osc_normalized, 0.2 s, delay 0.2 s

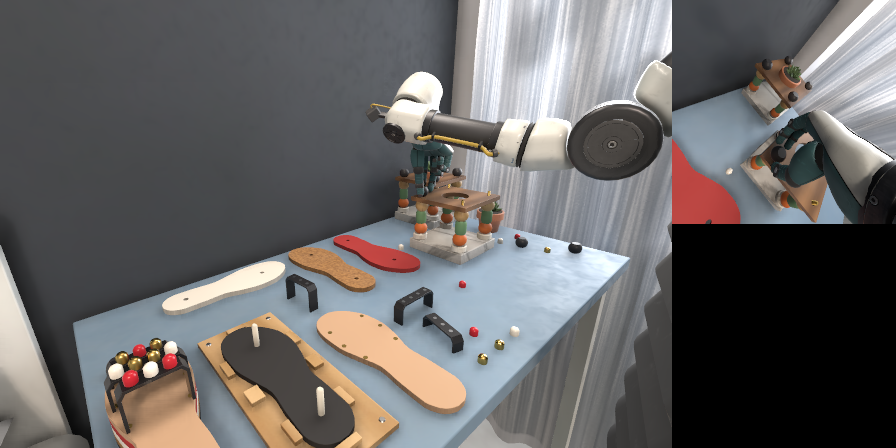R 525 -352 147, 0 0 -100, 6 -100 0, 27, tips 15 25 125, 25 67 125, 6 68 125, -10 43 56, -22 41 51. Base. Camera 234 409 346, 55 -77 -33, -82 -57 -4

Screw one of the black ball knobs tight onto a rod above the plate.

[0.001, -0.001, 0.000, 0.002, -0.011, 0.092, 0.38, 0.000, 0.000, 0.000, -0.005, 0.008, 0.000, 0.000, 0.008, -0.001, 0.000, 0.000, 0.019, 0.000, 0.000, 0.019, 0.000, 0.000, 0.000]
